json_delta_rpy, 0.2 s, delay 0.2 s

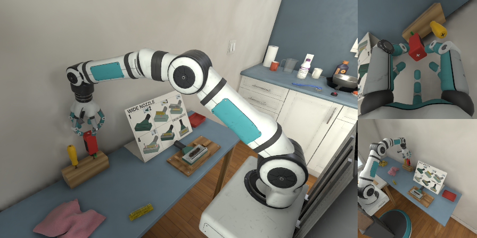R 753 222 260, 15 -1 -99, 99 -1 15, 62, tips 0 -41 146, 37 -12 146, 22 31 146, -22 31 146, -37 -12 146. Base. Camera 49 496 753, 52 -67 -53, -75 -65 8

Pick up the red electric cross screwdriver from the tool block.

{"arm": {"grip": 0.36, "thumb": {"thumb_x": 0.0, "thumb_y": -2.7, "thumb_z": 1.4}, "index": {"index_x": 5.1, "index_y": -1.8, "index_z": 1.8}, "middle": {"middle_x": 2.6, "middle_y": 4.2, "middle_z": 1.4}, "ring": {"ring_x": -3.5, "ring_y": 4.6, "ring_z": 2.2}, "little": {"little_x": -5.1, "little_y": -1.8, "little_z": 1.8}}}
